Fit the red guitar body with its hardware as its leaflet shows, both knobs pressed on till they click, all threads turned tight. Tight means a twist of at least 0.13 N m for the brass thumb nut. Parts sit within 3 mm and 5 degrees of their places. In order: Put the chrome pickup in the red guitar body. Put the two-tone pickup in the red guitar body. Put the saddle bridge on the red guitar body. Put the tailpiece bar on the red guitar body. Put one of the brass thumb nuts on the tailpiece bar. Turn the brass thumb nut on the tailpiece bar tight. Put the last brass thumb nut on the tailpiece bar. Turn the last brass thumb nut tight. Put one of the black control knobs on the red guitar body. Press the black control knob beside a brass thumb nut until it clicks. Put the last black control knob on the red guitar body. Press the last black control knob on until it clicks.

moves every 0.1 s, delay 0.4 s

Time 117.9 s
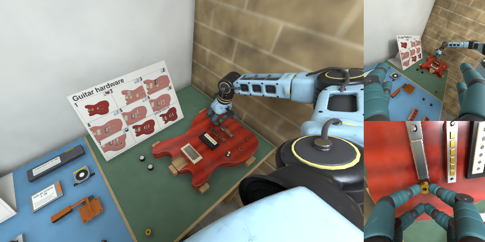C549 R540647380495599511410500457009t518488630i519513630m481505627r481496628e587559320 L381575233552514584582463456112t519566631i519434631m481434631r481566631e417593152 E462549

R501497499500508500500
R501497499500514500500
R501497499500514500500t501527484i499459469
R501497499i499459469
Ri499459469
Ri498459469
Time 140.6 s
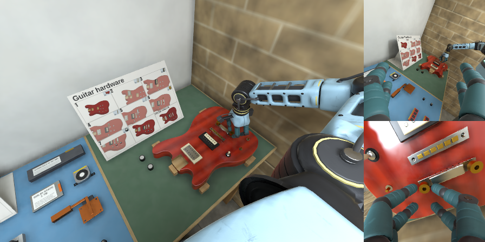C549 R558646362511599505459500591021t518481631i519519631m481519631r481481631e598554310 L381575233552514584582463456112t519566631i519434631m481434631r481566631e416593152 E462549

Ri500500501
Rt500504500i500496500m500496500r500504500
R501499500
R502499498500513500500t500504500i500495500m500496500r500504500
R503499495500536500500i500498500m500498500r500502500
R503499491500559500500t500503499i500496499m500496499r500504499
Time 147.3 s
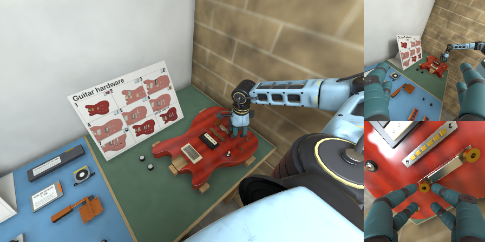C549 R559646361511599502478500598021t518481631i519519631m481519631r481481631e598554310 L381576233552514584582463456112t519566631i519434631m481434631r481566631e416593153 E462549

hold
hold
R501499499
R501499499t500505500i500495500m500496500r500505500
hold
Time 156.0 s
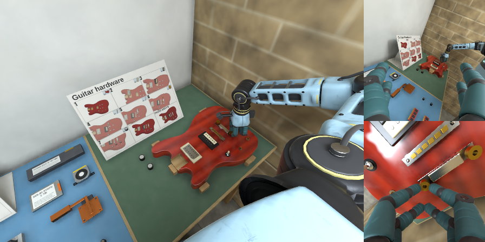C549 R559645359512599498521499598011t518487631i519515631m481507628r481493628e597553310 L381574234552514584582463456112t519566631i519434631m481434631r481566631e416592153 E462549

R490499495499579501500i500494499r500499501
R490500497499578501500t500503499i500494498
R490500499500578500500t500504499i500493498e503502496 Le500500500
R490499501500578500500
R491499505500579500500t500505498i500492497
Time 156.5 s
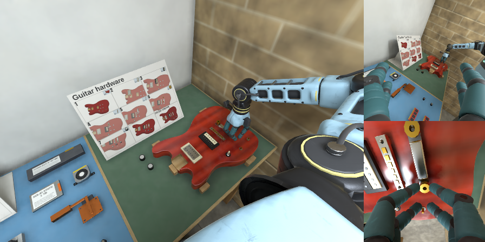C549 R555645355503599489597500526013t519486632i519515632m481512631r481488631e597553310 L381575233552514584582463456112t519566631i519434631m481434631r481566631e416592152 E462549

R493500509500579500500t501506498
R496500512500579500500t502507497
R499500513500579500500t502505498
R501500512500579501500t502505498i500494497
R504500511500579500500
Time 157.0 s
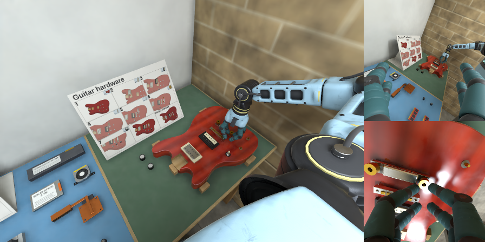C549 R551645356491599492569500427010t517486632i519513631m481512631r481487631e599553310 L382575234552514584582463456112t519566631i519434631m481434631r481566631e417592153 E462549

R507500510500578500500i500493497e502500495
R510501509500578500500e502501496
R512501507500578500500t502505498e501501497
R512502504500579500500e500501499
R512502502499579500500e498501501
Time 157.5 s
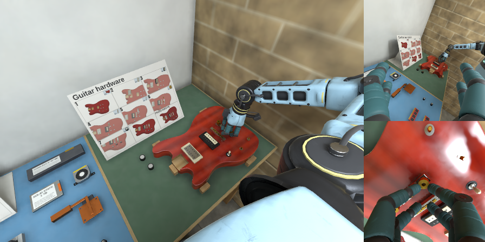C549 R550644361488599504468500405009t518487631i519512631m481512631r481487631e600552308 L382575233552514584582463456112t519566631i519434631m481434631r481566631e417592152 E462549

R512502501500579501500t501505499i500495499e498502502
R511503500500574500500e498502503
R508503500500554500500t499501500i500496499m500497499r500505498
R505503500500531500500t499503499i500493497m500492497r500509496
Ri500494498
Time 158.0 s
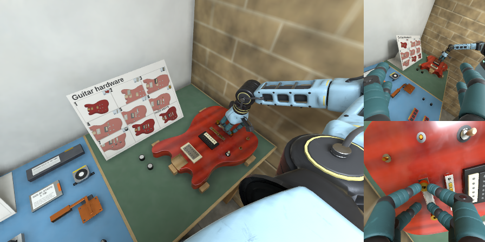C549 R553644364498599512401500484006t520489630i519511630m481512631r481487631e600553308 L381574234552514584582463456112t519566631i519434631m481434631r481566631e416592153 E462549

Rt500502499i500497499m500496498r500504498
Rt500501500i500499500m500499500r500501500
Rm500500501
R500504501501488500500t500499501i500501501m500501501r500499501
R497504501501468500500t500496501i500505501m500505501r500495501
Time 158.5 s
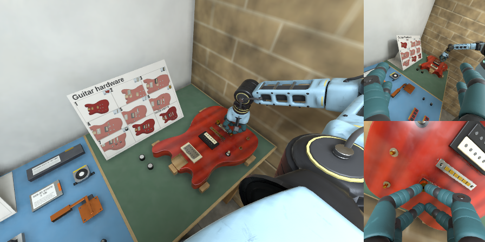C549 R556643364503599511405499532002t519490630i519508629m481507629r481493629e599553308 L381574234552514584582463456112t519566631i519434631m481434631r481566631e416592153 E462549

R494504501501449500500t500493501i500510502m500510501r500490502
R492504500501438499500t500491501i500511502m500511501r500489501
R492503499501433499500t500491502i500512502m500508501r500492501
R492501497501432500500t500494501i500507501
R493500494501431500500i500502500
R494499492501432500500t500501500
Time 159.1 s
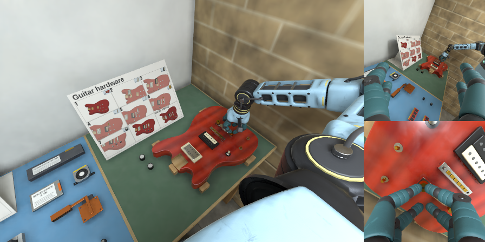C549 R554644364499599512400499499009t519487630i519512630m481513630r481487630e600553308 L381574234552514584582463456112t519566631i519434631m481434631r481566631e416592153 E462549

R495500492501443500500i500499500
R497502495500463500500
R499503497
R500503499
hold
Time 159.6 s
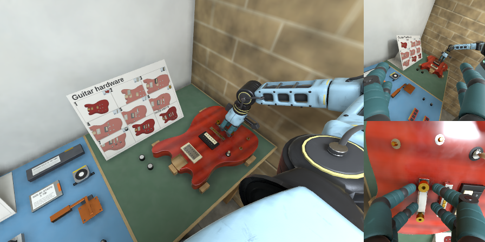C549 R551644362490599508442500419024t519480631i519520631m481519631r481481631e600552307 L381574234552514584582463456112t519566631i519434631m481434631r481566631e416592153 E462549

hold
hold
hold
R501500500
hold
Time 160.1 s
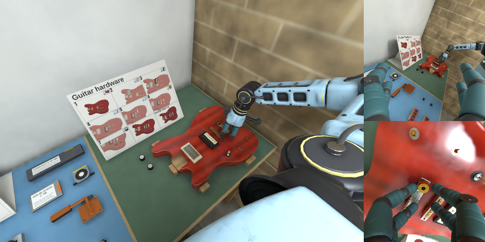C549 R550645361488599505462500408022t519481631i519519631m481519631r481481631e599552308 L381574233552514584582463456112t519566631i519434631m481434631r481566631e416592152 E462549

hold
R501499499
R501499499
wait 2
Rt500505500i500495500m500495500r500505500
hold
Rt500505500i500495500m500495500
Rt500501500i500495500m500495500r500505500
Ri500500499m500495500r500505500
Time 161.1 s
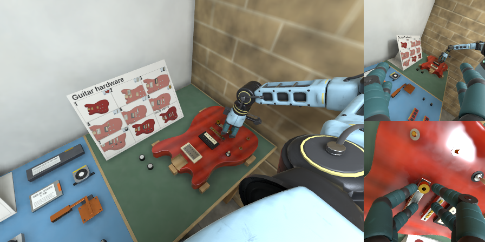C549 R550645361488599505462500408022t519481631i519519631m481519631r481481631e599552308 L381574233552514584582463456112t519566631i519434631m481434631r481566631e416592153 E462549

Rt500513494i500482492m500483492r500517492
Rt500525487i500466479m500469480r500531480
Rt500531480i500458468m500463469r500537469
Rt500529482m500467473r500532473
Rt500529482i500458467m500467472r500533472
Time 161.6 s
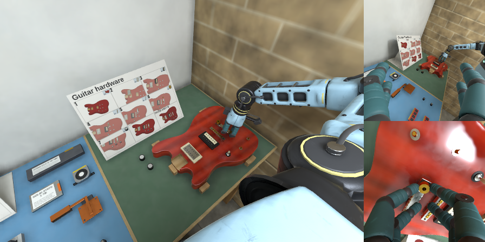C549 R550645361488599505462500408014t519484631i519515631m481511631r481489631e599552308 L381574233552514584582463456112t519566631i519434631m481434631r481566631e416592153 E462549

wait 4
R500498498
hold
hold
R500498499500508499500
R501498500500516499500
R501498500500522499500
R502497501500525500500
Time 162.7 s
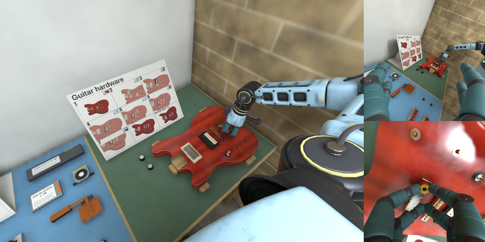C549 R550646361488599505462500407009t518488630i519513630m481505628r481496627e599552308 L381574233552514584582463456112t519566631i519434631m481434631r481566631e416592152 E462549

R502497501501526500500e502503498 Le501500500
R502497501501525500500
R501498500501518500500
R501498499500511500500
hold
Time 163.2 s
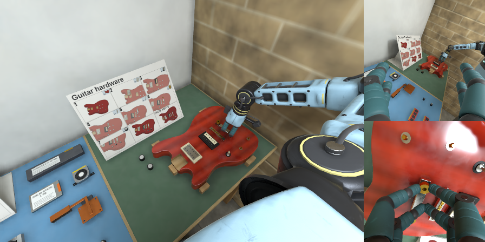C549 R551646362490599507440500420010t518487630i519513630m481505628r481496627e599552307 L381574233552514584582463456112t519566631i519434631m481434631r481566631e416592152 E462549

hold
hold
hold
R500497498500506499500
R500497499500511499500
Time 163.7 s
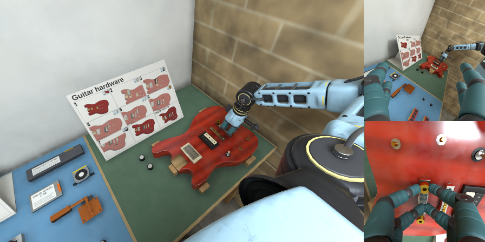C549 R551646363491599509428500431010t518487630i519513630m481505628r481496627e599553307 L381574233552514584582463456112t519566631i519434631m481434631r481566631e416593152 E462549

R501497499500515499500
R501497499500516500500i499457466
R500497499500513500500
hold
hold
R499497498
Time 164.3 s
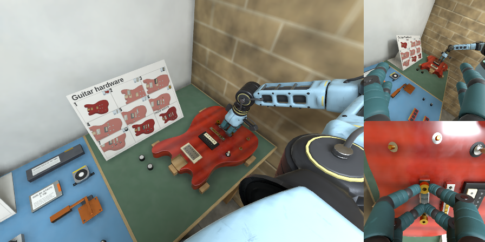C549 R552646363493599510420500441010t518487630i519513630m481505628r481496627e599553307 L381574233552514584582463456112t519566631i519434631m481434631r481566631e416593152 E462549

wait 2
R500497498500509500500
R501497499500517500500
R501497499500517500500
Rt501529483i499457466
Ri499457466
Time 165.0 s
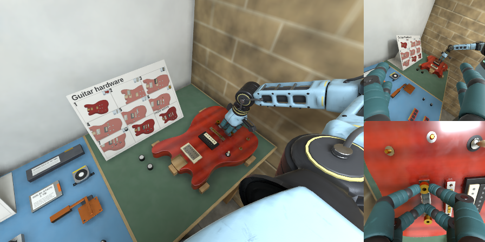C549 R552646363494599510416500446010t518487630i519513630m481505628r481496627e599553307 L381574233552514584582463456112t519566631i519434631m481434631r481566631e416593152 E462549

Ri499457466
Ri498458466
Rt502530482i498458466
R500499498500500500500i498458466
Ri498458466
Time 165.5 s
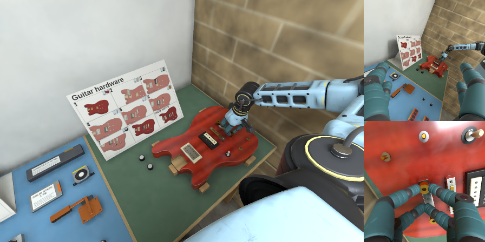C549 R552646363495599511409500459010t517487630i519513630m481505628r481496627e599553307 L381574233552514584582463456112t519566631i519434631m481434631r481566631e416593152 E462549

Ri498458466
Ri498458466
Rt501519491i498471483m500478485r500522485
Rt500503499i500495498m500496498r500504498
Rt500498500i500502500m500502500r500498500
Rt500497500i500504500m500505500r500495500
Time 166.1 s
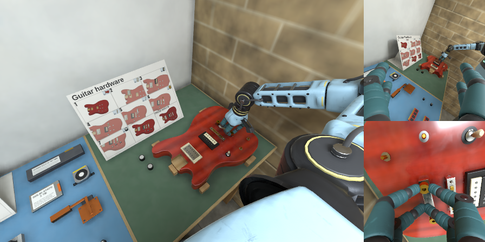C549 R553646363495599511409500459010t518487630i519513630m481505628r481495627e599553307 L381574233552514584582463456112t519566631i519434631m481434631r481566631e416593152 E462549

R500499499t500497500
hold
hold
Rt500501500m500504501r500496501
Rt501500500i500501500m500506502r500494502
Rm500507502r500493502
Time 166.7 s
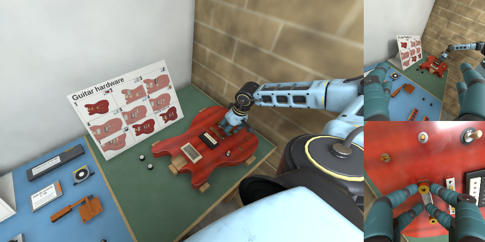C549 R553646364495599511409500459019t518482631i519517630m481510628r481490628e599553308 L381575233552514584582463456112t519566631i519434631m481434631r481566631e416593153 E462549

Rm500505502r500495502
Rr500496501
Rt500499500i500501500m500502501r500497501
Ri500501501m500502501r500498501
hold
hold
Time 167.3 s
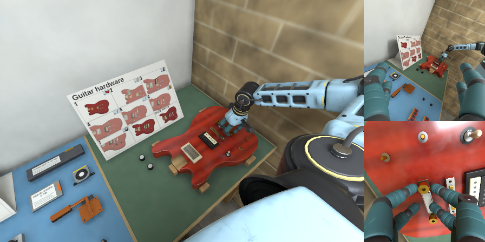C549 R552646364495599511409500459021t519481631i519518631m481518631r481482630e599553308 L381575233552514584582463456112t519566631i519434631m481434631r481566631e416593153 E462549

hold
R501500500500501500500
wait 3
R496490498501498499500t500496500i500504500m500504500r500496500
R489482497502495499500t500493500i500507500m500508500r500492500
R475481494507487497500t500493500i500507500
R461486491513480494500
R451492488519472493500
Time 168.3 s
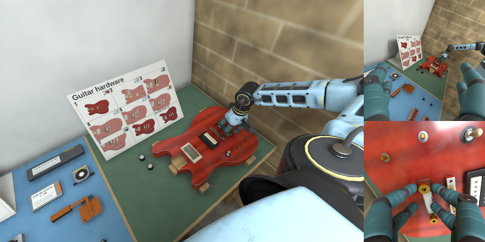C549 R553646364495599511408500460022t519481631i519519631m481519631r481481631e599553308 L381575233552514584582463456112t519566631i519434631m481434631r481566631e416593153 E462549

R446494488522468492500
R444495488523464493500
R444496487521461493500
R443496487516457493500
R441496487512453491500
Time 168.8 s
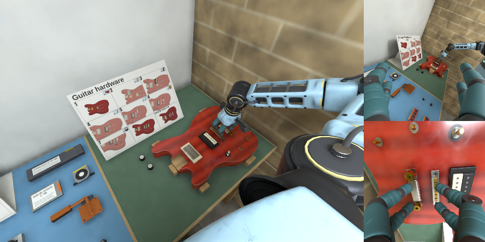C549 R540640362498597525420513441036t519473631i519526631m481526631r481474631e598553310 L381575234552514584582463456112t519566631i519434631m481434631r481566631e416593153 E462549

R440496488508451488500
R439496489507450486500
R440497489507450486500e463508527
R439498488508450486500e460505527
R439498488508450485500e455502527
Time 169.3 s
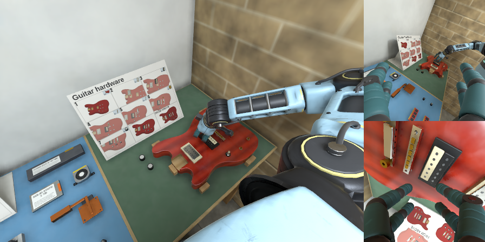C549 R517639358488589544467538414037t519473631i519526631m481526631r481473631e590557319 L381575234552514584582463456112t519566631i519434631m481434631r481566631e416593153 E462549

R439498488508451483500
R440499489508455477500
R441500489507460472500
R443501489507465467500
R446501489507470465500
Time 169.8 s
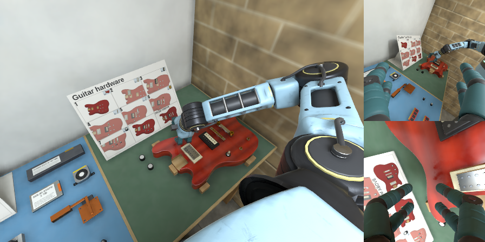C549 R492638353477589540537546419037t519473631i519526631m481526631r481473631e573559330 L381575233552514584582463456112t519566631i519434631m481434631r481566631e416593153 E462549

R450502489507475466500
R455502490506479470500
R461503491505483477500
R469504492503486483500
R480503494
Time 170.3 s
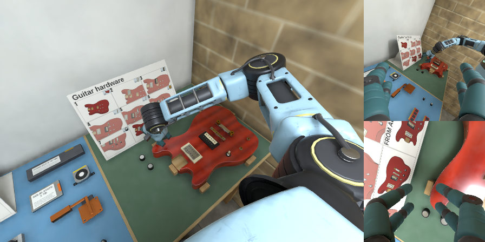C549 R469639349494592539586524455037t519473631i519526631m481526631r481473631e540560336 L382574233552514584582463456112t519566631i519434631m481434631r481566631e417593152 E462549

hold
hold
R501500500
hold
hold
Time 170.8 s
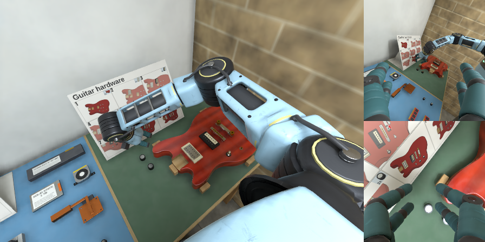C549 R456640347512589545597500475037t519473631i519526631m481526631r481473631e520561332 L382575233552514584582463456112t519566631i519434631m481434631r481566631e417593153 E462549

B496500500
B483500500
B467500500
B456500500
B455500500
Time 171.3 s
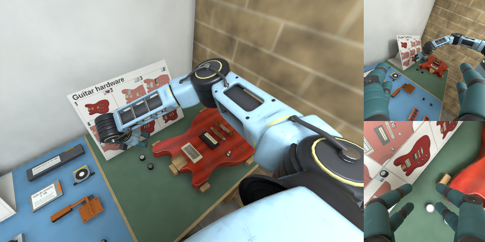C549 R455640347511589545597500476037t519473631i519526631m481526631r481473631e519561332 L382574233552514584582463456112t519566631i519434631m481434631r481566631e417593152 E462549

B463500500
B480500500
hold
hold
hold
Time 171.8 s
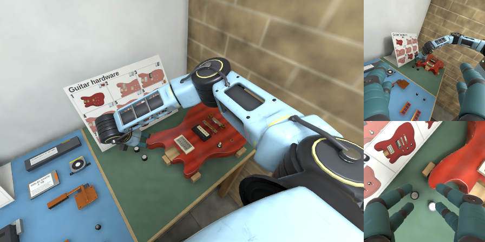C549 R455639347511589545597501476037t519473631i519526631m481526631r481473631e519561332 L382574233552514585582463456112t519566631i519434631m481434631r481566631e417593153 E462549

hold
hold
hold
hold
hold
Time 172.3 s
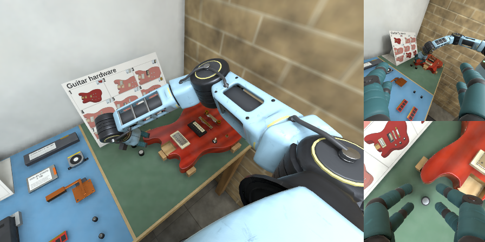C549 R456641346512589544597499476037t519473631i519526631m481526631r481473631e521561330 L382575233552514584582462456112t519566631i519434631m481434631r481566631e418592151 E462549

hold
hold
hold
R500499501498493499500
R496499503495484499500
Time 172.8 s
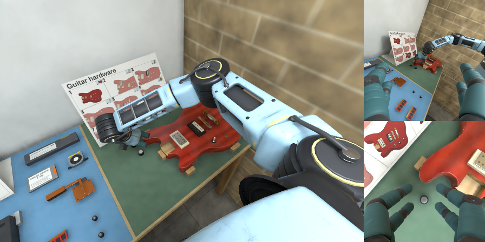C549 R455640347511589545597500476037t519473631i519526631m481526631r481473631e519561332 L382575233552514584582463456112t519566631i519434631m481434631r481566631e417593152 E462549

R493499506491473498500
R492498507489465498500
R491498507489458498500
R491498507490453500500
R492498506492451501500
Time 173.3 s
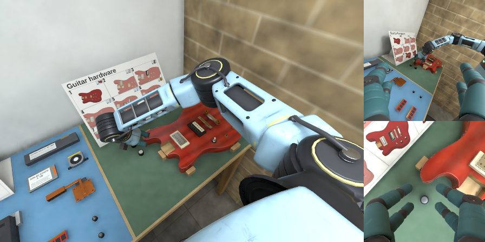C549 R454640347508590543599498485037t519473631i519526631m481526631r481473631e521561333 L382574233552514584582463456112t519566631i519434631m481434631r481566631e417593153 E462549

R492498507494450503500
R492498507496450505500
R492498507498450507500
R492498507501450508500
R492499507503451510500
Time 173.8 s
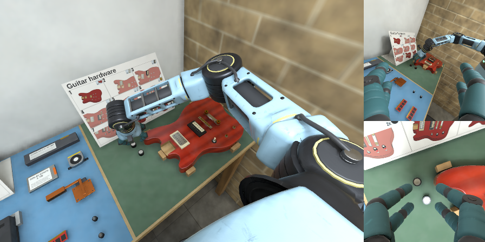C549 R450640349489595529590498543037t519473631i519526631m481526631r481473631e528559335 L382574233552514584582463456112t519566631i519434631m481434631r481566631e417593152 E462549

R491500507505454511500
R491501507506459511500
R493502506506467510500
R494502506505475508500
R497501503503484506500
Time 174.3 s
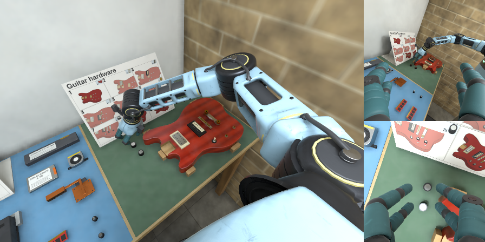C549 R446639352466593512542504591037t519473631i519527631m481526631r481473631e536561336 L382574233552514584582463456112t519566631i519434631m481434631r481566631e417593152 E462549

hold
hold
R501500500
hold
hold
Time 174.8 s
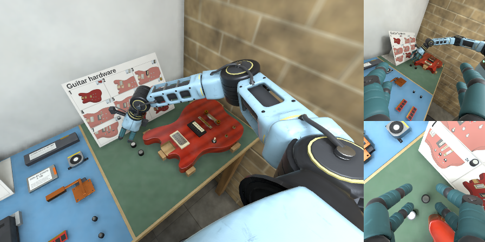C549 R442640354453588501503500600037t519473631i519526631m481526631r481473631e538564336 L382574233552514584582463456112t519566631i519434631m481434631r481566631e417593152 E462549

hold
R501506500
R500514500
R499523500
R499528500
R499530500
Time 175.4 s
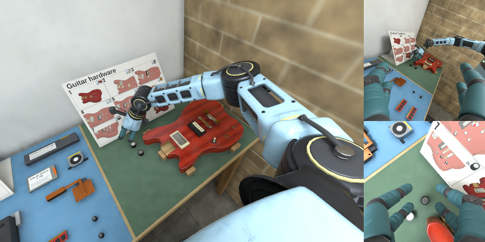C549 R442640354452588501502500600037t519473631i519526631m481526631r481473631e538565336 L382574233552514584582463456112t519566631i519434631m481434631r481566631e417593152 E462549

R500530500
R501526500
R502523499
R502516500
R501512500
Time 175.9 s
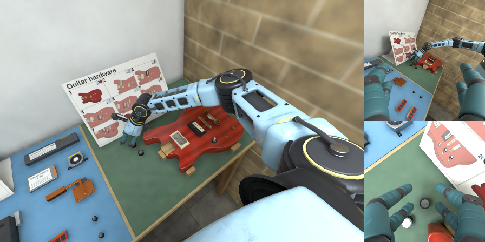C549 R441651354452588501502500600037t519473631i519526631m481526631r481473631e534570334 L382574233552514584582463456112t519566631i519434631m481434631r481566631e417593152 E462549

hold
hold
hold
hold
hold
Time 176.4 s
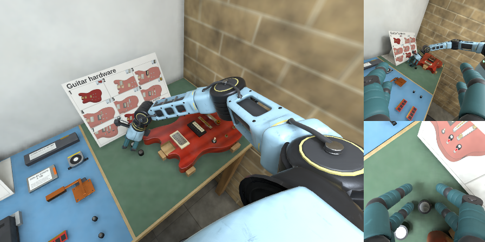C549 R441658354452588501502500600037t519473631i519526631m481526631r481473631e532574332 L382574233552514584582463456112t519566631i519434631m481434631r481566631e417593152 E462549

hold
R502500500
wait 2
R502500500500500499500t500510500i500494499m500495500r500510500
Ri500494500
Rt500505500r500505500
Rt500503500i500495500m500495500r500505500
Ri500495500m500495500r500504500
Rt499500500i500498500m500498500r500502500
Rt500503499i500494498m500495498r500507498
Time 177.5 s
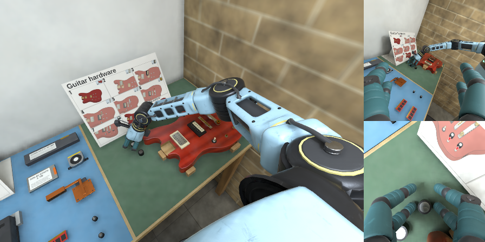C549 R441658354453588501502500600023t519481631i519521631m481522631r481479631e532574332 L382574233552514584582463456112t519566631i519434631m481434631r481566631e417593153 E462549

Rt500507498i500490497m500491497r500512496
Rt500509497i500487495m500488496r500515495
Ri500491496
Rt500495502i500506502m500499501r500502500
hold
Ri500509504r500503501
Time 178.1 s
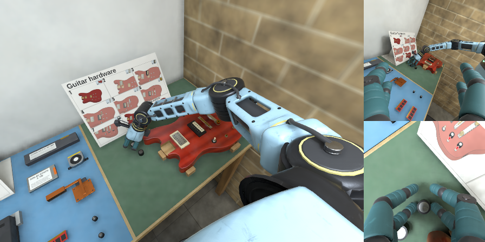C549 R441658354453588501502500600010t519486630i519513629m481518630r481481631e532574332 L382574233552514584582463456112t519566631i519434631m481434631r481566631e417593153 E462549

Rm500498500r500504500
R501498500
R502487500m500497500e502490504
R504473501500502500500m500496499r500505499
R515459501501508497500
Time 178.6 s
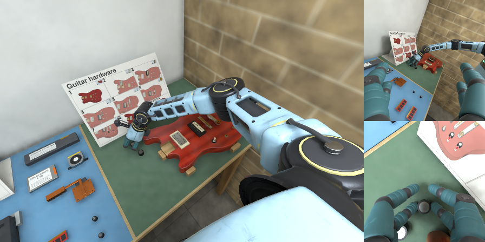C549 R441658354453588501502500600015t518484631i519515631m481518632r481481632e532574332 L382574233552514584582463456112t519566631i519434631m481434631r481566631e417593153 E462549

R527452501502515495500m500495499
R542455501505522493500m500494499
R551462501508528494500m500494498r500506498
R558471502510532496500m500494498
R562478502510535499500m500494498
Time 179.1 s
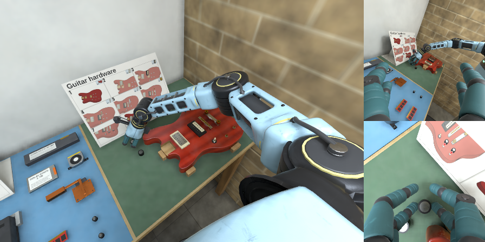C549 R444650355454589503506499600017t518483631i519516631m481519632r481482632e537566335 L382575233552514584582463456112t519566631i519434631m481434631r481566631e417593152 E462549

R567483503506537502500
R571486504502540505500m500493498
R575489505497542508500r500507497
R577492505494543509500m500493497
R578495505493544510500m500492497
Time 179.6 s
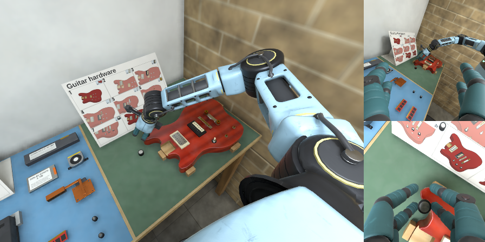C549 R464637356466589529544488589017t518483631i519516631m481518632r481482632e556557336 L382574233552514584582463456112t519566631i519434631m481434631r481566631e417593152 E462549

R578497505493544510500r500507497
R578500505494544509500r500508497
R577501505494544508500m500492497
R575503505494542504500
R573505505494541500500r500509497
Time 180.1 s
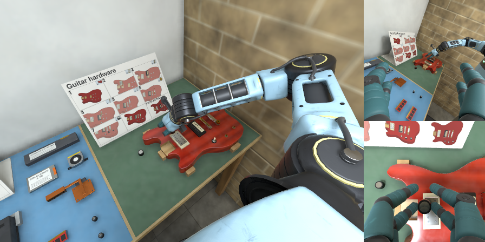C549 R494633358476588542586499551017t518483631i519516631m481518631r481482631e580556326 L382574233552514584582463456112t519566631i519434631m481434631r481566631e416593152 E462549

R571507505495539496500m500491497
R568509505497537493500
R564510505500533491500r500510497
R559511504502528492500
R550511503504522493500
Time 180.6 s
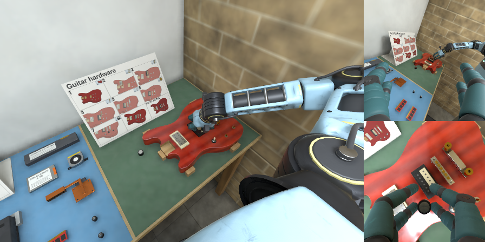C549 R523634361494590543600508496017t518483631i519516631m481518631r481482631e594555314 L381574234552514584582463456112t519566631i519434631m481434631r481566631e416593153 E462549

R540510502504516496500m500490497
R526507501503510497500r500511497
R514504500
hold
Rr500511497
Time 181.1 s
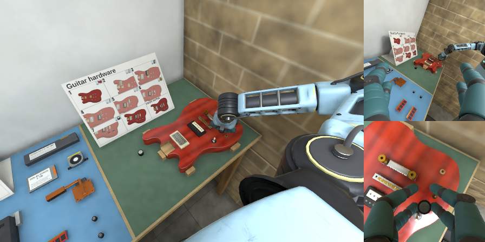C549 R547638362520589541590500456017t518483631i519516631m481518631r481482631e598554310 L381574233552514584582463456112t519566631i519434631m481434631r481566631e416593153 E462549

Rm500489497
hold
Rr500512497
hold
Rm500488496r500512496
